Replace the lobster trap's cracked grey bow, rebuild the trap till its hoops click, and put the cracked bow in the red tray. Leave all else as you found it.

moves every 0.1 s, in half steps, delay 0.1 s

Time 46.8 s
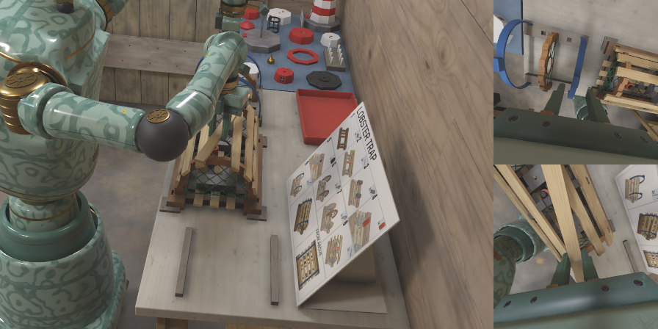C537 R501692527500600501593500463021e474648460 L506687620500600500495500400040e460639676

R489502428499536501500
R490502429499536501500
R490504429500538500500
R490504429500538500500
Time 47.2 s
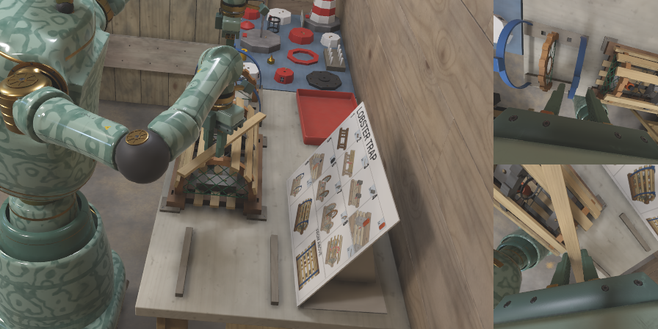C537 R499693512500600501580500440021e467651448 L506687620500600500495500400040e460639676

R490504429499536501500
R490502429499536501500
R490502429499538501500
R490504429500538500500
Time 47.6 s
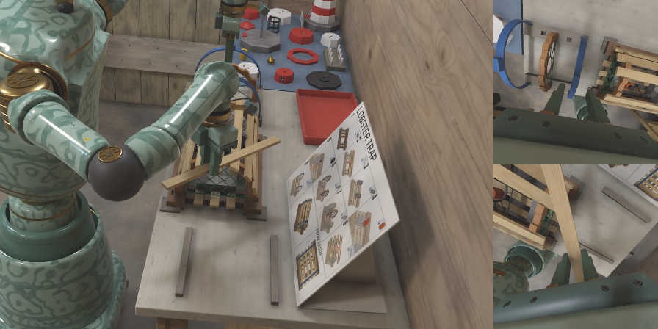C537 R497694497500600501561501421021e457652438 L506687620500600500495500400040e460639676

R489508430499536499500
R490516435497536500500
R491532442499536501500
R493552449500536500500
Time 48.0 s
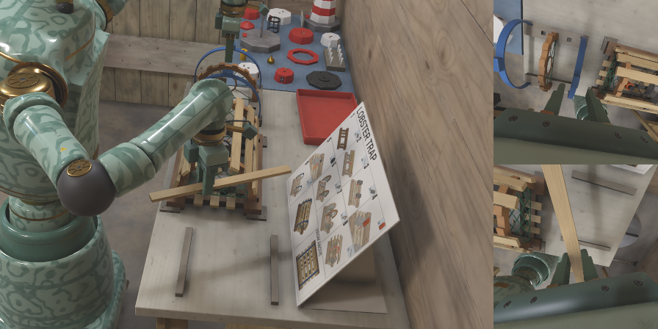C537 R495696483500600501537500407021e447654430 L506687620500600500495500400040e460639676

R495576463499534499500
R496596476499532499500
R497604486500530500500
R497602489500528500500
